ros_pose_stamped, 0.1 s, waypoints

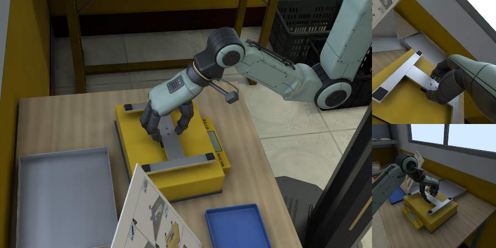R 441 247 107, 2 -1 -100, 83 56 1, 34, tips 20 29 149, 31 82 150, 8 82 150, -13 51 67. Base. Camera 241 959 951, 14 -66 -74, -95 -30 8
pose: {position: {x: 0.4413, y: 0.2468, z: 0.1072}, orientation: {x: 0.470, y: 0.883, z: -0.001, w: 0.010}}
gripper: {position: 0.0335}
thumb: {thumb_x: 0.0199, thumb_y: 0.0294, thumb_z: 0.1486}
index: {index_x: 0.0308, index_y: 0.0821, index_z: 0.1496}
middle: {middle_x: 0.0083, middle_y: 0.0821, middle_z: 0.1500}
ring: {ring_x: -0.0134, ring_y: 0.0512, ring_z: 0.0670}
base: {forward: 0.0000, left: 0.0000, turn_left: 0.000}

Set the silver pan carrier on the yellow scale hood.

pose: {position: {x: 0.4411, y: 0.2471, z: 0.1028}, orientation: {x: 0.470, y: 0.883, z: -0.001, w: 0.010}}
gripper: {position: 0.0198}
thumb: {thumb_x: 0.0209, thumb_y: 0.0391, thumb_z: 0.1461}
index: {index_x: 0.0303, index_y: 0.0772, index_z: 0.1486}
middle: {middle_x: 0.0078, middle_y: 0.0767, middle_z: 0.1486}
ring: {ring_x: -0.0134, ring_y: 0.0512, ring_z: 0.0669}
